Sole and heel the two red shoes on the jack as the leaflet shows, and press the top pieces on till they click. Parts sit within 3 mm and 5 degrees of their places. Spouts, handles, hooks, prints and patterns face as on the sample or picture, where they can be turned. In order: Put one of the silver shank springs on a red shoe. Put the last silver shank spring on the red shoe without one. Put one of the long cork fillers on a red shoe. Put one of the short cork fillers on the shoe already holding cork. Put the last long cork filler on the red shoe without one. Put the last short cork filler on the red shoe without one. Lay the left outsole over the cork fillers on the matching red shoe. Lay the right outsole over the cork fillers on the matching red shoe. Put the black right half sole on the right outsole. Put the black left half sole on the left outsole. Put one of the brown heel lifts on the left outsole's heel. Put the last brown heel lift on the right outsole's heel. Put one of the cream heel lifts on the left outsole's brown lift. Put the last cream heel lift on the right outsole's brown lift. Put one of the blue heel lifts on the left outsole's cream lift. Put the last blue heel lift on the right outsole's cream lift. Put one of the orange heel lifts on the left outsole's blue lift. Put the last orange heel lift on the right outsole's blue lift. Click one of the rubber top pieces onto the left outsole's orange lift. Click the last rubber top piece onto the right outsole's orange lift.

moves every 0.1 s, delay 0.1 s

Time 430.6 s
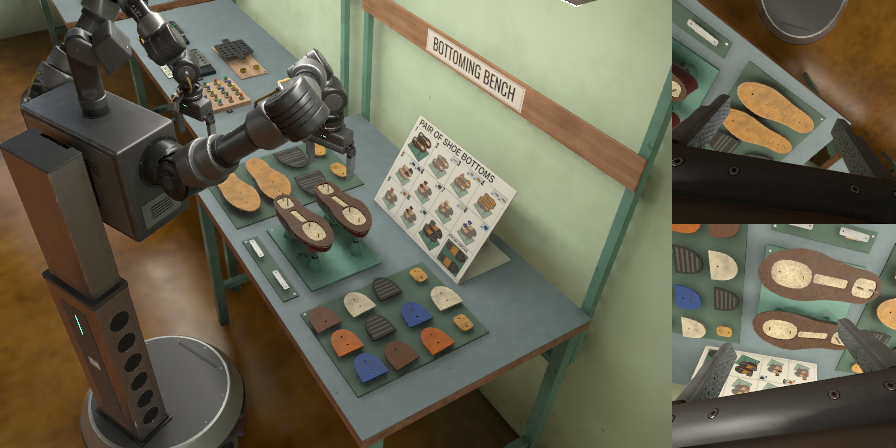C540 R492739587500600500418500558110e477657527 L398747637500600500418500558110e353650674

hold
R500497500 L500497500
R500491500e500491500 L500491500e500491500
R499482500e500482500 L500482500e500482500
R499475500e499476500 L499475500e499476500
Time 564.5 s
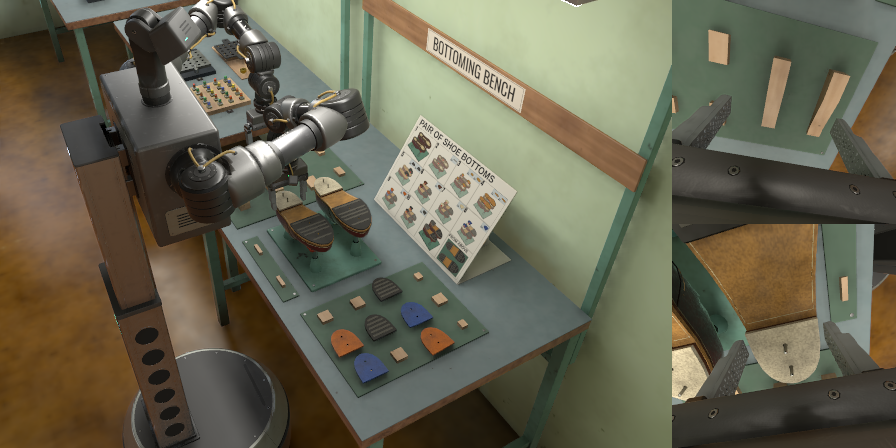C540 R462788614500600500413500451082e501691577 L444776668500600500413500450108e412682713

R500481500
R508473493
R522474479e517475474
R535481467
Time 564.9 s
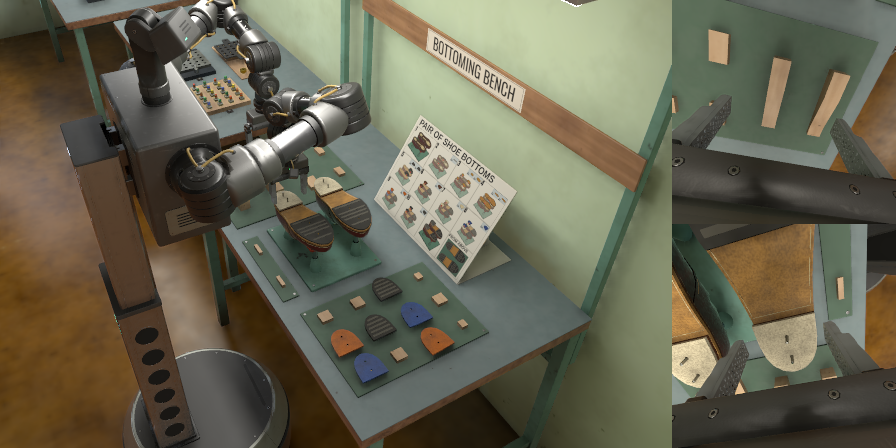C540 R465779611500600500413500451082e504684572 L444776669500600500413500450108e412682713

R542489461
R544495458500501500500
R544498458
R543500459e523496446
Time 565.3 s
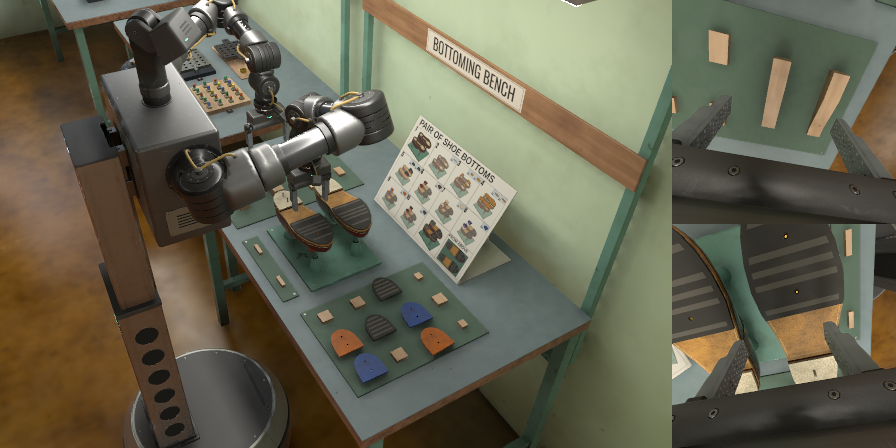C540 R483776595500600501412500452082e516680552 L444776668500600500413500451108e412682713

R543502459e519497446
R543504460e516500446
R543507459e513504446
R543509460500501500500e510506447
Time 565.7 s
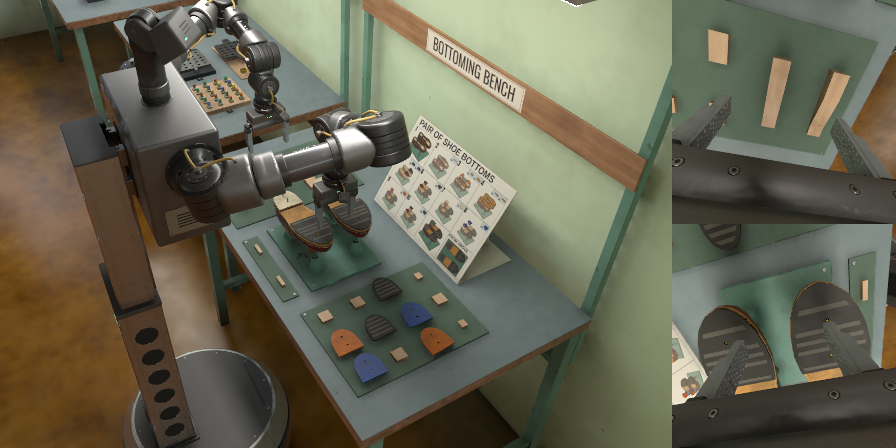C540 R500778579500600500412500452082e523680530 L444776668500600500413500450108e412682713

R543512460e507508449
R541515461e504510454
R541517461
R541519461
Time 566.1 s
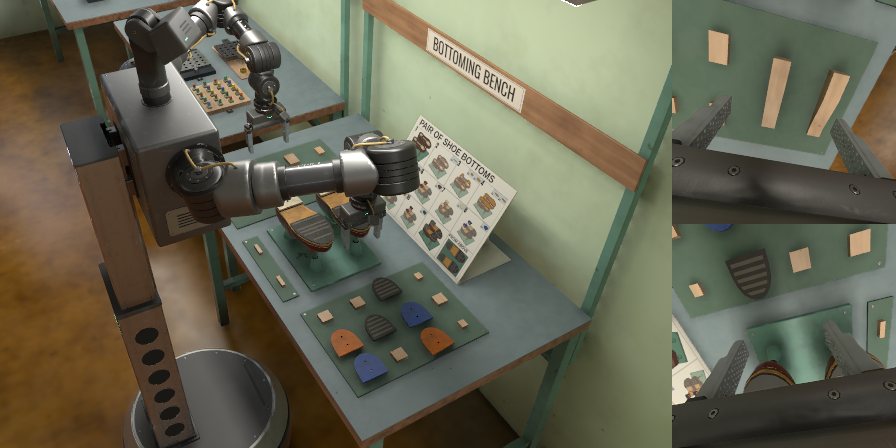C540 R517784563500600501412500452082e525684510 L444776668500600500413500450108e412682713

R541521462
R540523462
R539524463500501500500e497512475
R538525464e497515478
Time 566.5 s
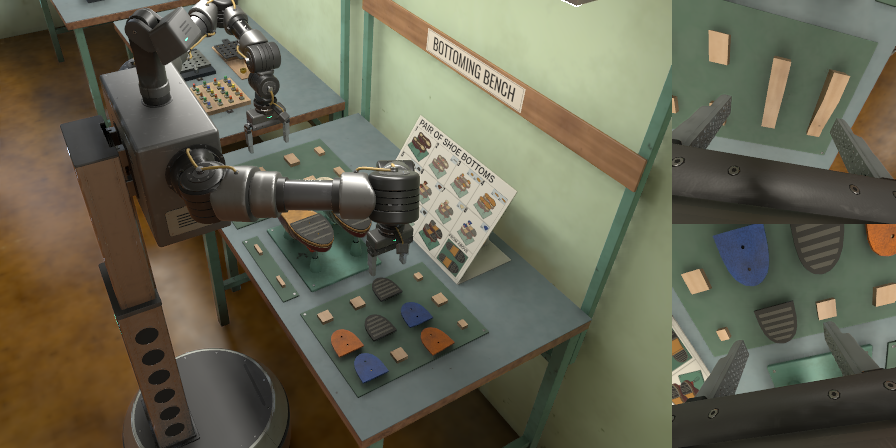C540 R533793548499600500412499453082e524690497 L444776668500600500413500450108e412682713

R539527464500501499500e497522480
R535529468e498526484
R529533472e499524493
R519533481
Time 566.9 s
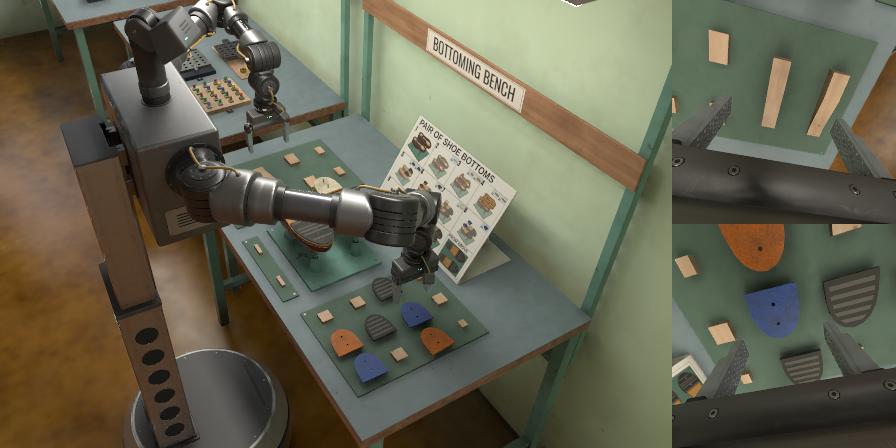C540 R547805534499600500412500453082e523699491 L444776668500600500413500450108e412682713

R510527492
R502520499
hold
R499502501
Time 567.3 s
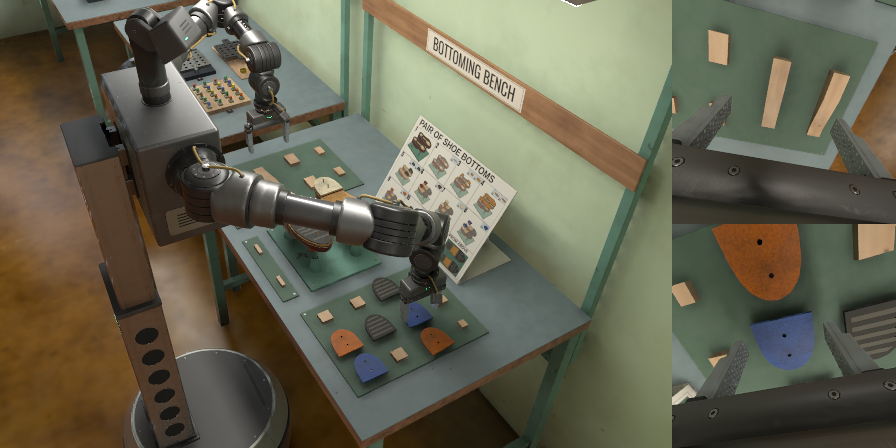C540 R550813532500600500411500453082e523705492 L444776668500600500413500450108e412682713

hold
hold
R500507501
R501513501
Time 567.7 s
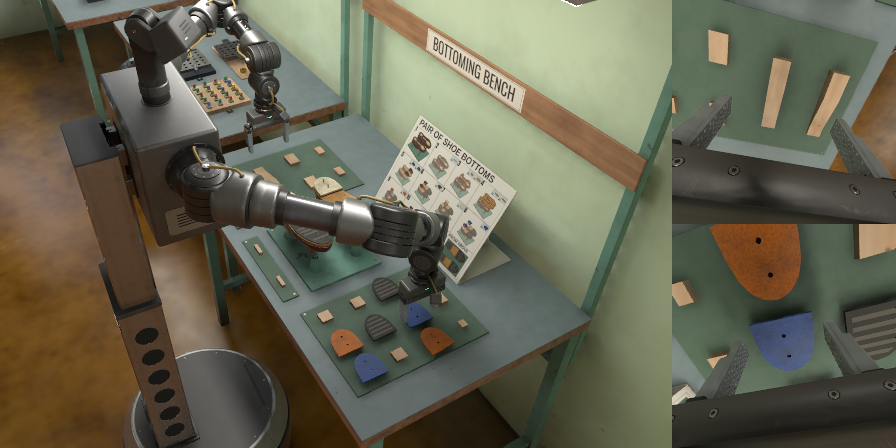C540 R550814532500600501411500454082e523705493 L444776668500600500413500450108e412682713

R500515501
R500511500
R500506500
hold
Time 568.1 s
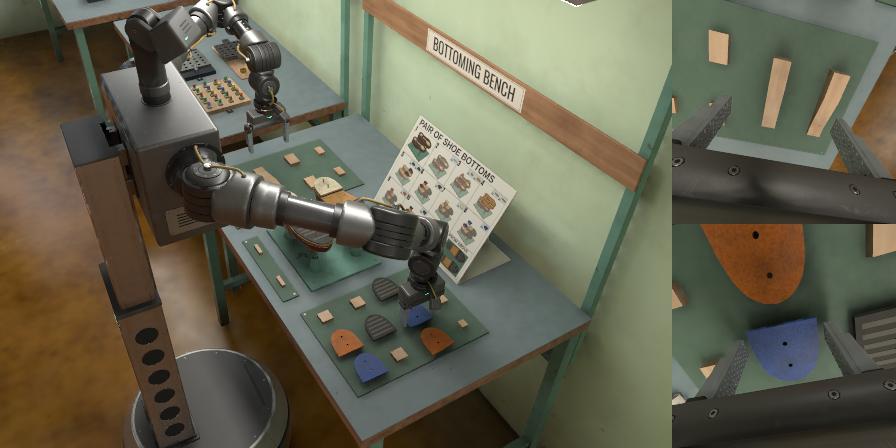C540 R550819533500600500412500453082e523709494 L444776668500600500413500450108e412682713

hold
hold
R500500500500500500487
hold
hold
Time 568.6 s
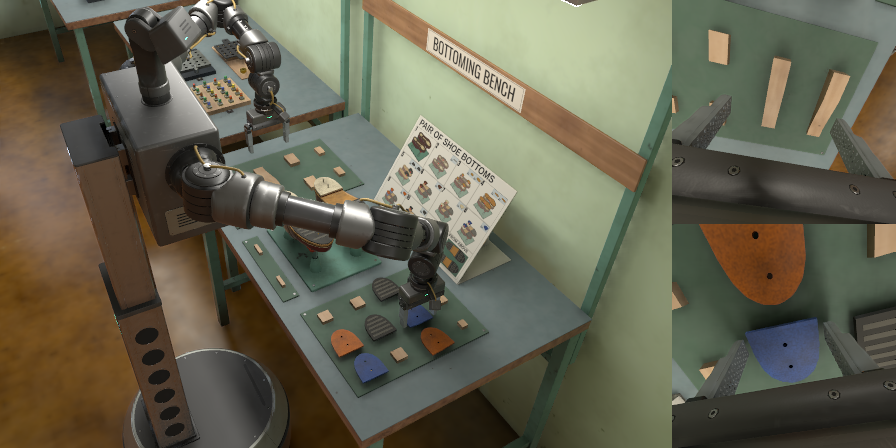C540 R550819533500600500412500453072e523709494 L444776668500600500413500450108e412682713

hold
R499495504
R499486512500500500497
R500474522
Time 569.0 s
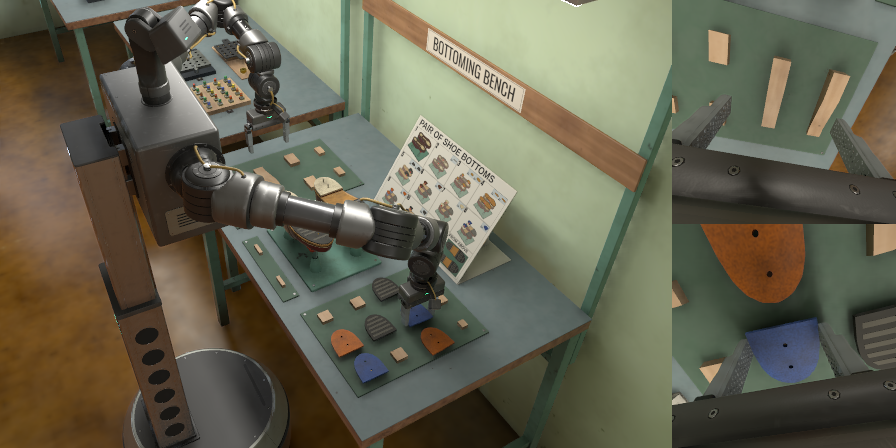C540 R550817534500600501411500454071e523707495 L444776668500600500413500450108e412682713

R499465530
R497460536
R495459539e504474525 Le500500499
R492461541
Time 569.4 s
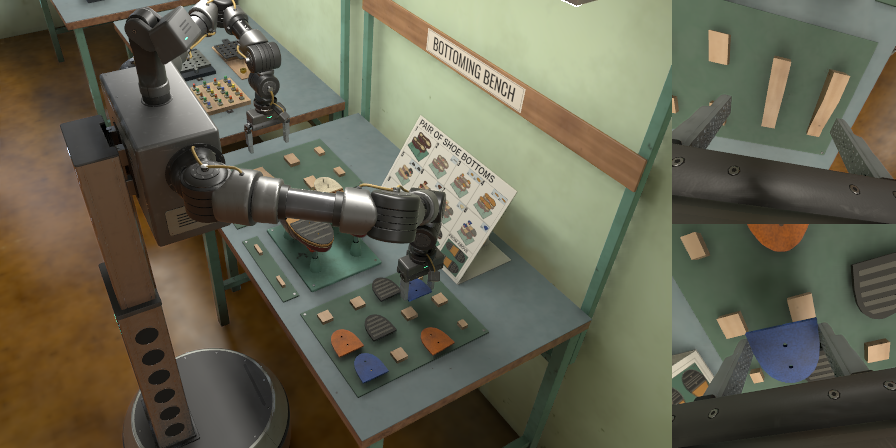C540 R549801548500600501412501453071e525699502 L444776668500600500413500450108e412682713

R489463541
R486465543500499500500
R484469544
R480472545
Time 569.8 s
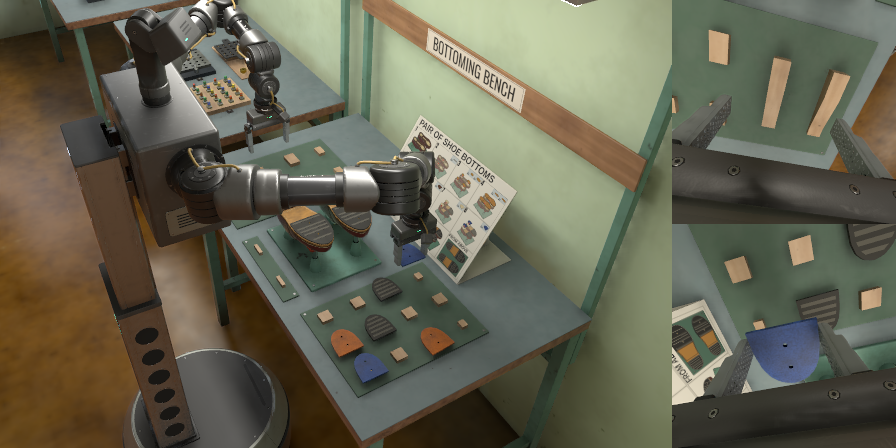C540 R544788565501600500412501453071e525691513 L444776668500600500413500450108e412682713

R477475546
R474479545500499501500e495486539
R471483545
R468487545
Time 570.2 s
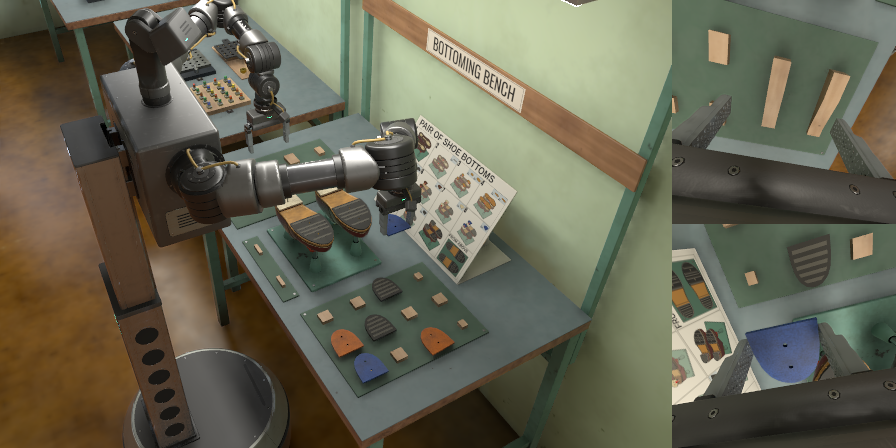C540 R534779583500600500412500452071e524685528 L444776668500600500413500450108e412682713

R465491544
R464495543500499500500e489497542
R462498542e485491545
R461500542e483492544
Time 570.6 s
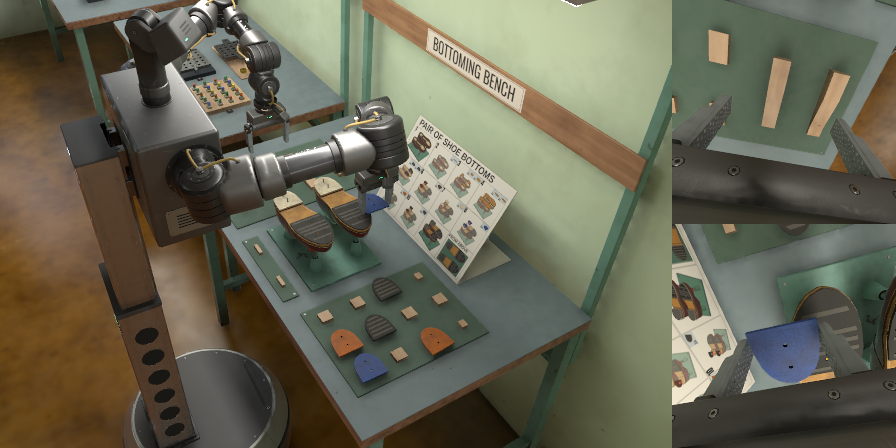C540 R519776601500600500413500451071e519683544 L444775668500600500413500450108e412682713

R461501542
R461502542
R461503541500499500500
R463506539
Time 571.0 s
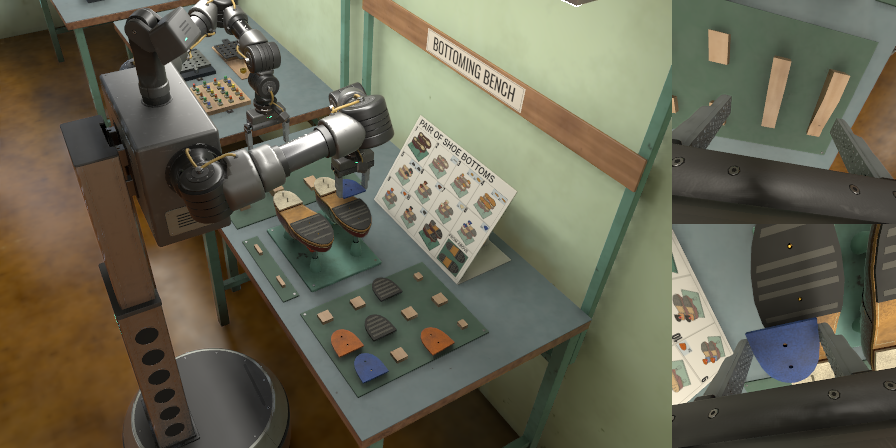C540 R503777618500600500413500451071e511684562 L444776668500600500413500450108e412682713

R466508536
R472510530
R481511521
R490509511e491506512
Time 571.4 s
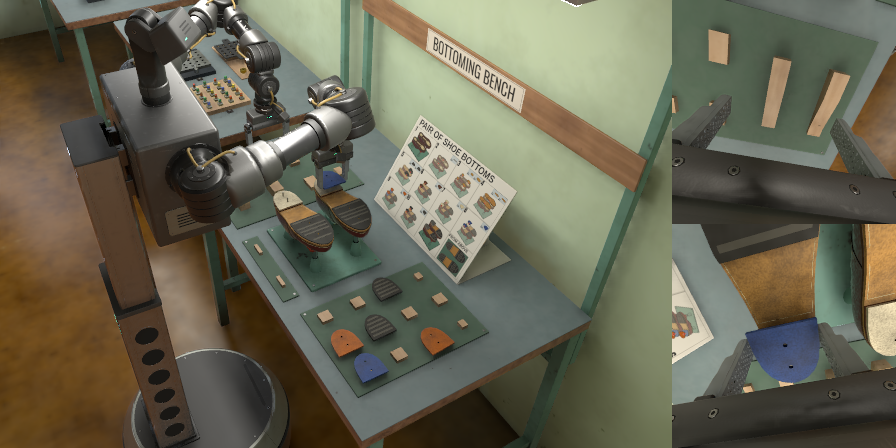C540 R492781630500600500413500450071e503689574 L444776669500600500413500450108e412682713

R496505503e496502505
R499501500e499499501
Re500500500
hold
